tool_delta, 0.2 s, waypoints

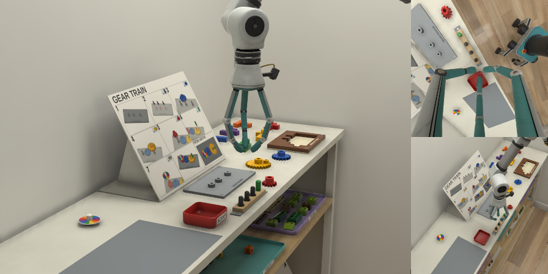R 100 442 1527, 0 100 0, 7 0 -100, 21, tips 0 -17 199, 15 9 199, -15 9 199. Base. Camera 611, 0 26 96, 100 0 0

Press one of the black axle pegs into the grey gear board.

R500498520500500500503t500498501i501501501m499501501 B500500500
